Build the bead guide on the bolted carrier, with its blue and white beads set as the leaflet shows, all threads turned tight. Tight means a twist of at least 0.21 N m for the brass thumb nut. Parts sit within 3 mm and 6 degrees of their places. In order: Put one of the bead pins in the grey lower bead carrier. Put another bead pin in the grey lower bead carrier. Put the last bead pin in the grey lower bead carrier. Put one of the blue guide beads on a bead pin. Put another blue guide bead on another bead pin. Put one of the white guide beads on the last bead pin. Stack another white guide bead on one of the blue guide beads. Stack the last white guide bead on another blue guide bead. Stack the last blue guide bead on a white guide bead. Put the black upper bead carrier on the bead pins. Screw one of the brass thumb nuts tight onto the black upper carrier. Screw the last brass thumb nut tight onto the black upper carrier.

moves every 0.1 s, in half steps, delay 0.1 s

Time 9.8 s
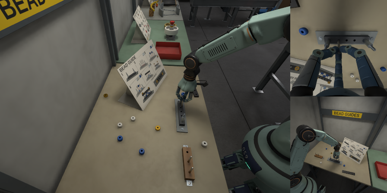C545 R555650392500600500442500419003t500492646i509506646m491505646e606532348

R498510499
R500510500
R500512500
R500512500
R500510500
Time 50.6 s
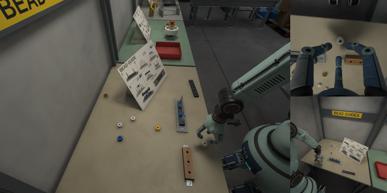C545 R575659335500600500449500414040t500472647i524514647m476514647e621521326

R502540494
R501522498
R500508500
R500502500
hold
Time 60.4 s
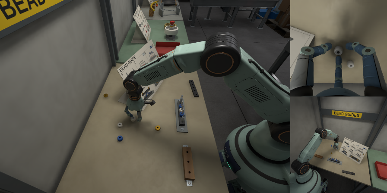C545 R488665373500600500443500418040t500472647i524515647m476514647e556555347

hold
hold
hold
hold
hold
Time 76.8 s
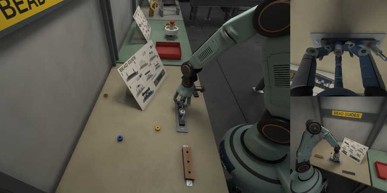C545 R555660391500600500442500418023t500481646i517510646m483509646e586527350

Rt500502499i498498499m502499499
Rt500499500i501501500m499500500
Rt500497500i503502500m497501500
Rt500495500i504502500m496502500
Rt500492500i506503500m493504500
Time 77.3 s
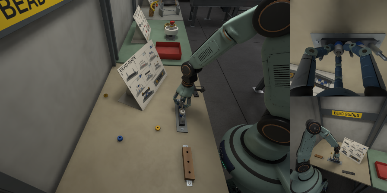C545 R555660391500600500442500418028t500479647i519511647m481510646e586527349

Rt500494500m495503500
hold
R500498500i501501500m499501500
R500484500
R498462499
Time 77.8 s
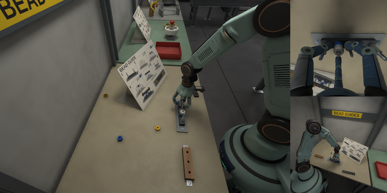C545 R555660391500600500442500418040t500472647i524514647m476513646e586527349

R495434496
R486422492
R456450475500498500500
R425488458498496499500
R408512450498494499500
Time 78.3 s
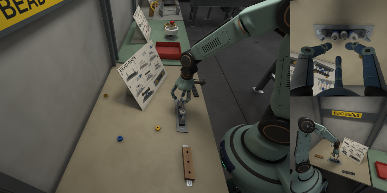C545 R548645388500600501443500418040t500472647i524514647m476514646e592523341

R406520449499494502500
R409522449499494502500
R409522449499494502500
R410520450499496502500
R409520449499496502500
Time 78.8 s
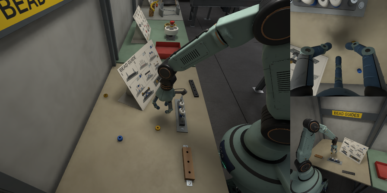C545 R523651374501600500447500415040t500472647i524514647m475514646e579528341

R408520450499494502500
R408522450499494502500
R410522450499494502500
R410520450500494503500
R410520450
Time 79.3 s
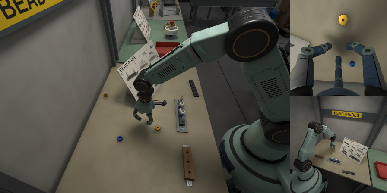C545 R498656360501600500452500412040t500472647i524514647m475514646e564538339

R410522450499496502500
R410522450499494502500
R412520451499494502500
R425520458499496502500
R437522467499496502500
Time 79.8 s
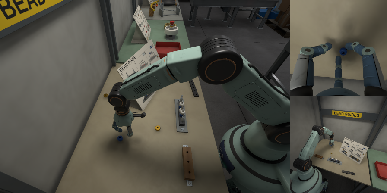C545 R474662346501600500456500410040t500472647i524514647m475514646e549553334

R461522479
R483520490
R495512496
hold
hold
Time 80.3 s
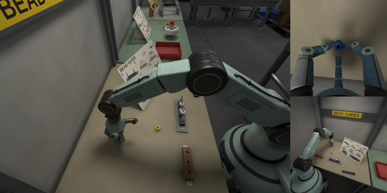C545 R466666342500600500457500410040t500472647i524514647m475514646e542562332

hold
R502504501
R502508501
R502512501
R502512501
R502510501
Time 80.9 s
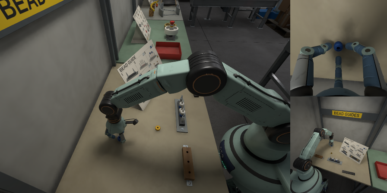C545 R467668342500600499457499410040t500472647i524514647m475514646e542562333

R500510500
R500512500
R500512500
R500510500
R500510500
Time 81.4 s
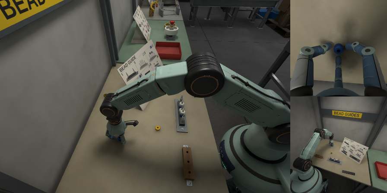C545 R467671343500600499457500410040t500472647i524514647m475514646e541564333

hold
hold
hold
Rt500505500i496497500m504498500
hold
Rt500505500i495497500m504498500
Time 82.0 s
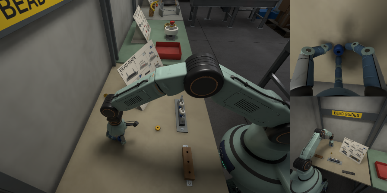C545 R467672343500600499457499410036t500474647i523513647m477513646e541564333

Rt500505500i495498500m504498500
Rt500505500i495498500m504498500
Rt500505500i495497500m504498500
Rt500503500i498498500m504498500
Rt500504498i495497497m505497498
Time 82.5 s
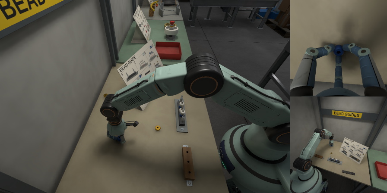C545 R467672343500600499457499410025t500481647i517510647m481511647e541564333

Rt500508496i490494494m510494495
Rt500511494i485492491m514492492
R500492500i486492493
R502476501
R519462509502502501500t500510496
